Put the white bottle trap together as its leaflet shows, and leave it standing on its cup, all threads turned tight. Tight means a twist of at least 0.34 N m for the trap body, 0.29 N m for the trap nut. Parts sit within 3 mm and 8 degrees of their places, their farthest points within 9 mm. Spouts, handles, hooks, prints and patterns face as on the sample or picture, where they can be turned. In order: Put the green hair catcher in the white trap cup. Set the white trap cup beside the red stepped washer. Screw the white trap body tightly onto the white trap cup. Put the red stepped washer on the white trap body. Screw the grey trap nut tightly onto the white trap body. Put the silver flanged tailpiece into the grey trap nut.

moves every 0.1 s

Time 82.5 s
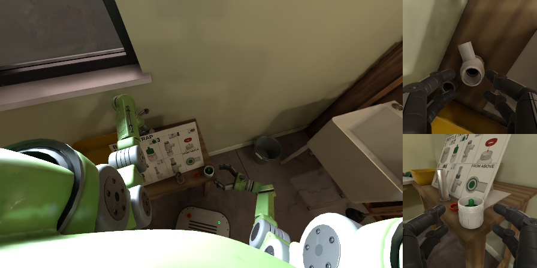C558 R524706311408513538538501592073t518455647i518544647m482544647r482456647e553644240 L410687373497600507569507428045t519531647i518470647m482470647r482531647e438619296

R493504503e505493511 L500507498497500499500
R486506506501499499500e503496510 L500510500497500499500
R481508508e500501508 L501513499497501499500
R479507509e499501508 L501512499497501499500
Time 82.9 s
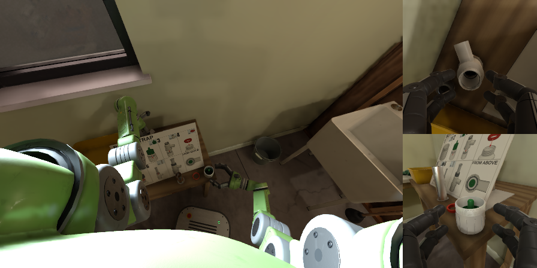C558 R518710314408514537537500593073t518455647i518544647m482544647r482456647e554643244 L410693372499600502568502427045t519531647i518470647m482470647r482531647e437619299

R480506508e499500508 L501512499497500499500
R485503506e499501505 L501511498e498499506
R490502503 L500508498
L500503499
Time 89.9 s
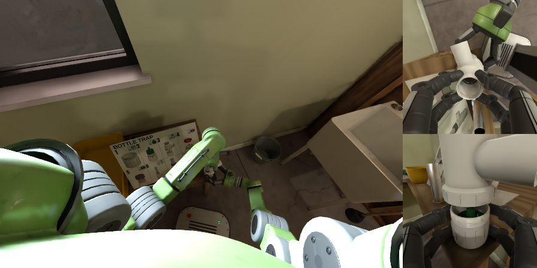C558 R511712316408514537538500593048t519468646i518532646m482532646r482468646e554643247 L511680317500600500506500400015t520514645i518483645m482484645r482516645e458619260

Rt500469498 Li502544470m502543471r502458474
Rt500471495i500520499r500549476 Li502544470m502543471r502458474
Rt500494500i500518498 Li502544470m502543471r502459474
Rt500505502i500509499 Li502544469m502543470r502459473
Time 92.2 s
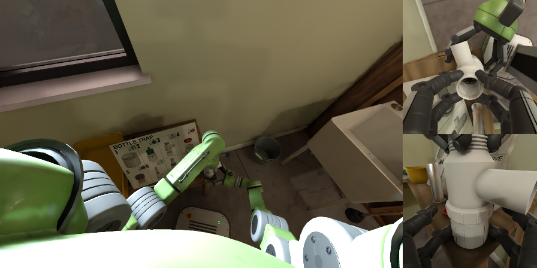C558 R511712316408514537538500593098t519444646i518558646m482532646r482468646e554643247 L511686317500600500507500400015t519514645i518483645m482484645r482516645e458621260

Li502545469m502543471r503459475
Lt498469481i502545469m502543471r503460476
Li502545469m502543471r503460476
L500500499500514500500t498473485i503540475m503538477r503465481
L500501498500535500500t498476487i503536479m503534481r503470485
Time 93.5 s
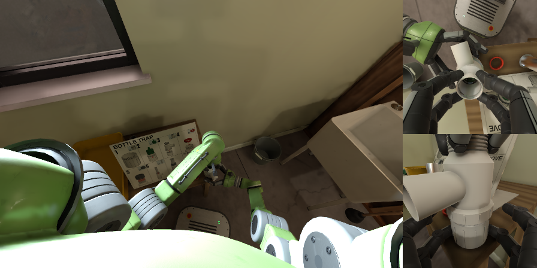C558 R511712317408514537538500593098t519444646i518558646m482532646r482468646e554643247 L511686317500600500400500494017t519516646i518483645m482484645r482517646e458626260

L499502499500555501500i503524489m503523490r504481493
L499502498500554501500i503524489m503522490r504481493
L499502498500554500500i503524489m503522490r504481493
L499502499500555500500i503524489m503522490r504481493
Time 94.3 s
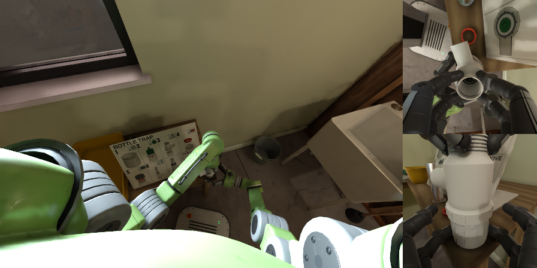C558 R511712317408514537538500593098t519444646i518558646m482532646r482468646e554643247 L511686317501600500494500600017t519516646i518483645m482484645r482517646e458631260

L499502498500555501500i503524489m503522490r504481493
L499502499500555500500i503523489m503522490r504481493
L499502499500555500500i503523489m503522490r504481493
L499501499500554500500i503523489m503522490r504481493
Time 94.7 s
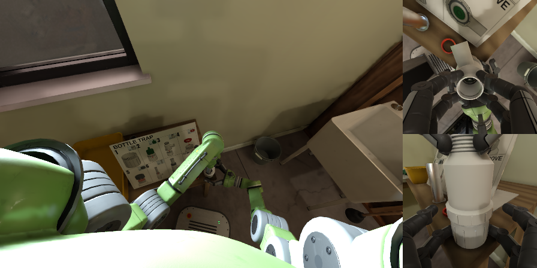C558 R511712317408514537538500593098t519444646i518558646m482532646r482468646e554643247 L511686317501600500567500574017t519516646i518483645m482484645r482517646e458634261

L499501498500540501500i503523489m504522490r504481493
L499501499500520501500i503523489m504522490r504481493
Li503523489m504522490r504481493
Li503523489m504522490r504481493
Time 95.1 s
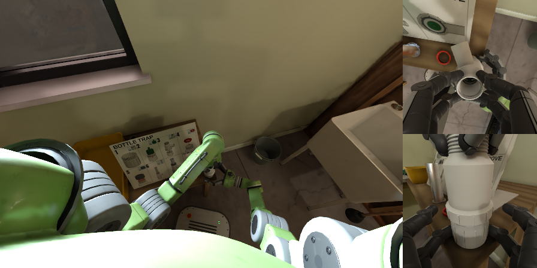C558 R511712316408514537538500593098t519444646i518558646m482532646r482468646e554643247 L511686317500600500589500545017t519516646i518483645m482484645r482517646e459635261

L499499499500500500500i503523489m504522490r504481493
Li503523489m504522490r504481493
Li503523489m504522490r504481493
Li503523490m504522491r504481493
Li503523489m504522490r504481493
L500500499t499490496i502513495m502512495r502489496
L500501498500499500500t500499500i500502500m500501500r500499500
R500500500 L499501498t500501500i500499500m500499500r500501500
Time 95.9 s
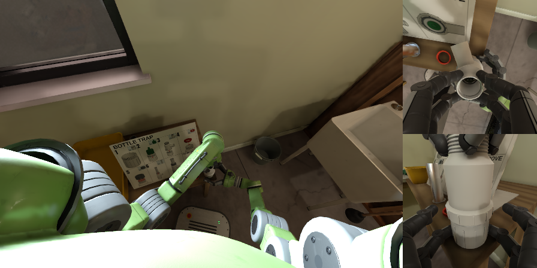C558 R511712316408514537538500593098t519444646i518558646m482532646r482468646e554643247 L511686317500600500589500545019t519517646i518482646m482482646r482517646e459635261

L499500498500499500500t500501500i500499500m500499500r500501500
R501500500 L499500498500498500500t500502500i500499500m500499500r500502500
Lt500502500i500498500m500498500r500502500
L499499499500488500500t499508500i500491500m500491500r500509500
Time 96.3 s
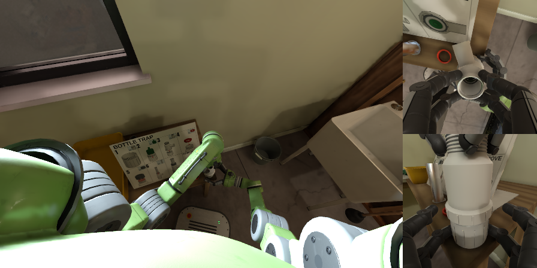C558 R512712317408514537538500593098t519444646i518558646m482532646r482468646e554643248 L511686317500600500588500547024t519520646i518480646m482481646r482520647e459634261

L499499499500467500500t499511500i500488500m500491500r500511500
L500499499500450500500t499510500i500492501r500511500
L500500499500443500500t500504500i500497501m500496500r500504500
L500499499500443500500t500499500r500499500
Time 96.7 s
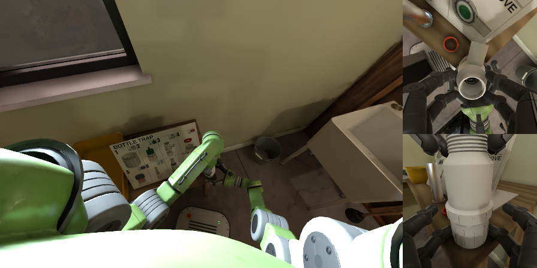C558 R512712317408514537538500593098t519444646i518558646m482532646r482468646e554643248 L511686316500600500544500590045t518531646i518470647m482472646r482531647e458632260

L499499499500443500500r500498500
L500499499500442500500
L500500499500442500500
L500500499500443500500
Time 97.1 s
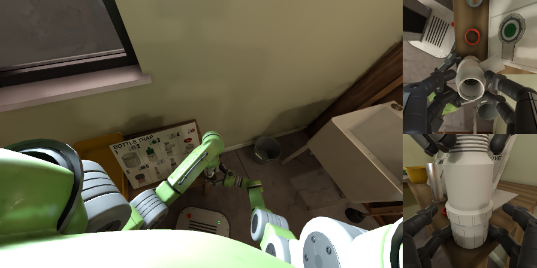C558 R512712317408514537538500593098t519444646i518558646m482532646r482468646e554643248 L511686316500600500473500596042t518529646i518471647m482471646r482529647e458629260

L499500499500443500500
L499499499500443500500
L500500499500442500500
L500500499500443500500
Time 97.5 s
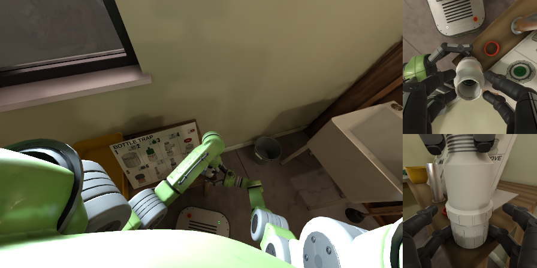C558 R512712317408514537538500593098t519444646i518558646m482532646r482468646e554643248 L511686316500600500407500536042t518529646i518471647m482471646r482529647e458626260

L500500499500442500500e500496500
L500499499500443499500
L500499500500443499500
L499500499500443500500
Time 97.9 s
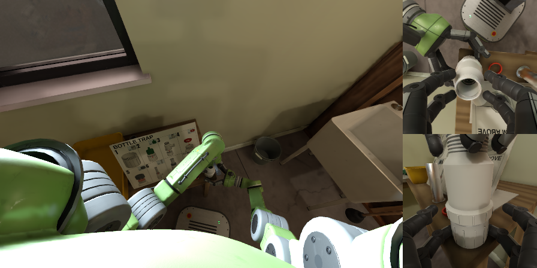C558 R512712317408514537538500593098t519444646i518558646m482532646r482468646e554643248 L511686316500600500411500455042t518529646i518471647m482471646r482529647e458623260

L499500499500442500500
L500499499500442500500
L500499499500443500500
L500499499500443500500
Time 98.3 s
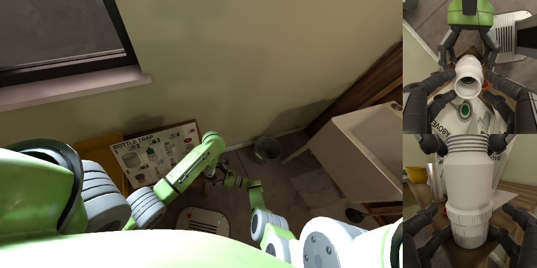C558 R512712317408514537538500593098t519444646i518558646m482532646r482468646e554643248 L511686316500600500473500404042t518529646i518471647m482471646r482529647e458620260

L499500499500443499500
L499500499500443499500e499499499
L500500499500443500500e500502500
L500500499500442500500e500501500
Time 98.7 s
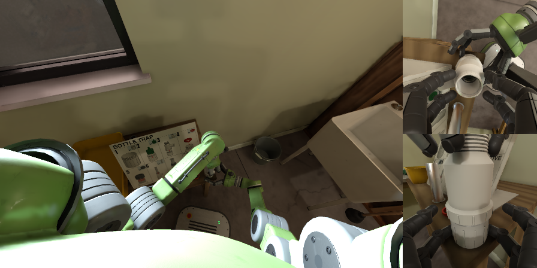C558 R512711317408514537538500593098t519444646i518558646m482532646r482468646e554643248 L510686316500600500553500415042t518529646i518471647m482471646r482529647e458618260

L500499500500442500500e500501500
L499499499500453500500
L500499499500475500500
hold
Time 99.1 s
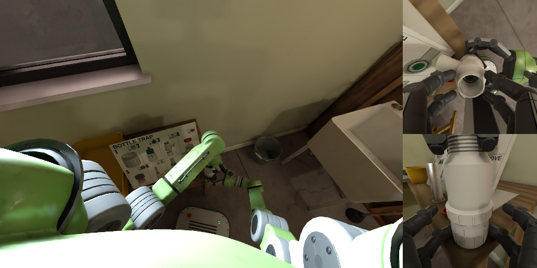C558 R512711317408514537538500593098t519444646i518558646m482532646r482468646e554643247 L511685316500600500593500463042t518529646i518471647m482471646r482529647e458618260

hold
Lt500498500i500503500m500501500r500498500
Lt500493500i500508500m500507500r500492500
L500499500t500495500i500505500m500505500r500495500
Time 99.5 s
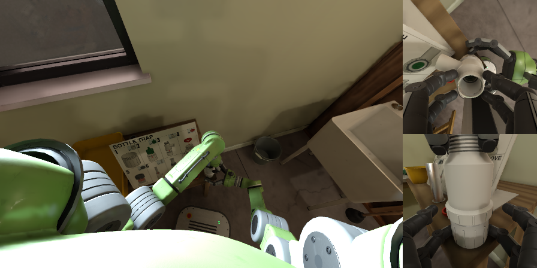C558 R512711317408514537538500593098t519444646i518558646m482532646r482468646e554643247 L511686316500600500593500463033t518525646i518475647m482474646r482525647e458618260

L500499500500502500500t500491498i500514496m500514497r500486496
L500498500500505500500t500499500i500502500m500501500r500498500
L500499499500511500500t500501501m500503501r500497501
L500499499501528500500t500495499i500509498m500506499r500494499
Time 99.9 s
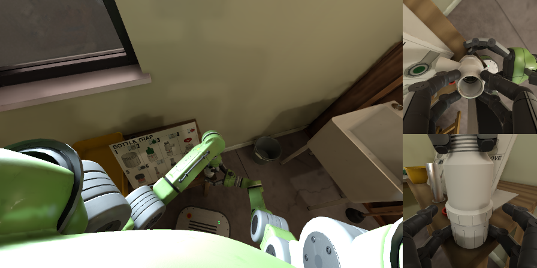C558 R512711317408514537538500593098t519444646i518558646m482532646r482468646e554643247 L511685317500600500588500452029t519523647i518478647m482480646r482520646e458618260

L500499499501545500500t500480492i500529487m500527488r500473488
L500499499500554500500t500468484i500543474m500541475r500459475
Re500499501 L500499500500556500500t500475488i500536480m500531482r500466481e501510501
L500498500500557500500t499479490i500533483m500527486r500470484
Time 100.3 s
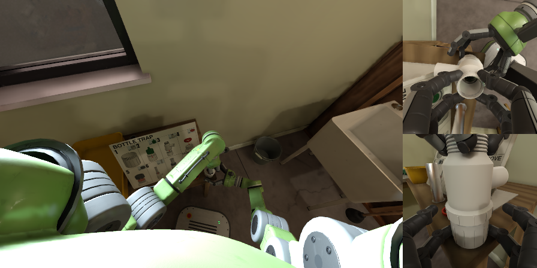C558 R512711317408514538538499593098t519444646i518558646m482532646r482468646e554642247 L511686317500600500530500404020t520518645i518482645m482486644r482515645e458621260

L500498499500557500500t498479490m500528485r500470484
L500498499500557500500t498478490i500534482r500469483
L500498499500557500500t498479490i500533483m500527486r500471484
L500498499500557500500t498480491i500532484m500525487r500472486
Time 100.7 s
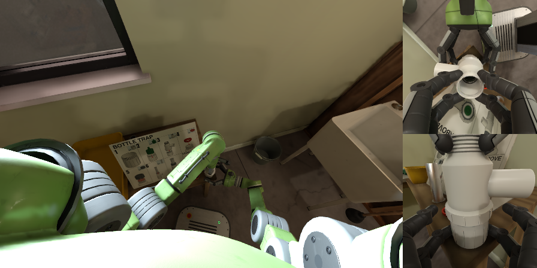C558 R512711317408514538538499593098t519444646i518558646m482532646r482468646e554642247 L511686317500600500450500413020t520518645i518482645m482486644r482515645e458624260

R499501499 L500498499500556500500t498481492i500530485m500524488r500473487
L500498499500556500500r500474487
L499498499500557500500t499482492i500529486m500523489
L499498498499557500500r501475488
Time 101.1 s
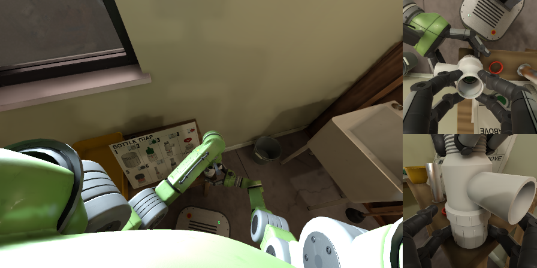C558 R512711317408514538538499593098t519444646i518558646m482532646r482467646e554642247 L511686317500600501403500477020t519518645i518482646m482486644r482515645e458626260

L499498498499557500500t499483492i501528486m501522489r501476488
L500499498500557500500i501528487m501521490r501476489
L500499498500557500500m501521490r501477489
L499498498500557500500i501528487m501521490r501476489
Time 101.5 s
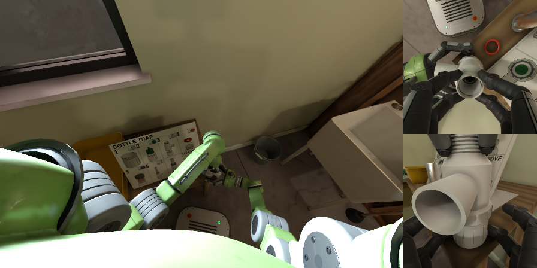C558 R512711317408514538538499593098t519444646i518558646m482532646r482467646e554642247 L511686317500600501417500556020t520518645i518482646m482486644r482515645e458629260

L499498499500556500500
L499499499500556501500
L499499499500557501500
L499498499499557500500
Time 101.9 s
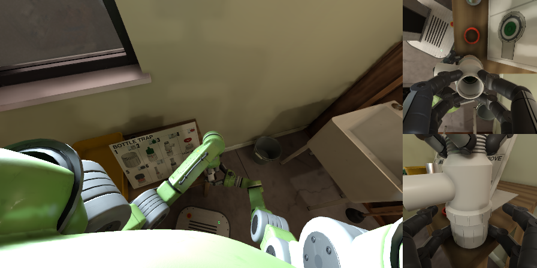C558 R512711317408514538538499593098t519444646i518558646m482532646r482467646e554642247 L511686317500600500484500599021t520518645i518482646m482486644r482515645e458631261

L499498499500557500500
L499499499500557500500
L499498499500557501500
L499498499500556501500i501528486m501521490r501476489
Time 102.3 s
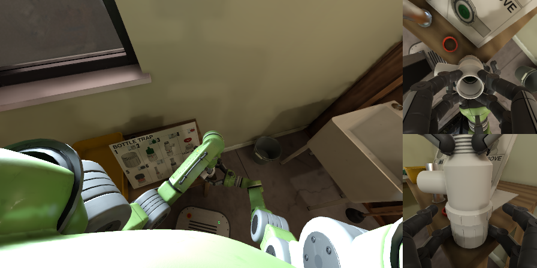C558 R512711317408514537538499593098t519444646i518558646m482532646r482467646e554642248 L511686317500600500561500579020t520518645i518482646m482486644r482515645e459634261

L499499499500553500500
L499498499500534500500i501529486m501521490r501476489
L499498499i501529486m501522490r501476489
Lt498485494i501525488m501518492r501479491
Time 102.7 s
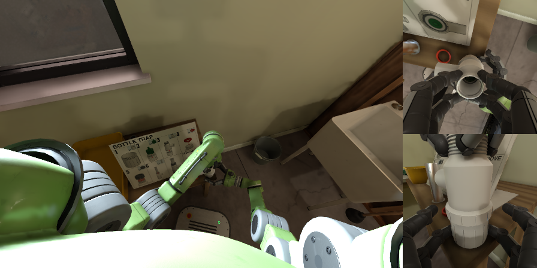C558 R512711317408514537538500593098t519444646i518558646m482532646r482467646e554642247 L511686317500600500587500549020t520518645i518482646m482486645r482515645e459635261

Lt498488496i501522491m501515494r501483493
Lt498486494i501525489m501518492r501480491
Lt499484493i501528486m502521490r502477489
L499498499t499483492i501528486m502521489r502477489
L499497499t499484493i502527487m502521490r502478490
Lt499487494i502524489m502517492r502481492
Lt499490496i502519492m502512495r502486494
Li502520491m502512495r502486494
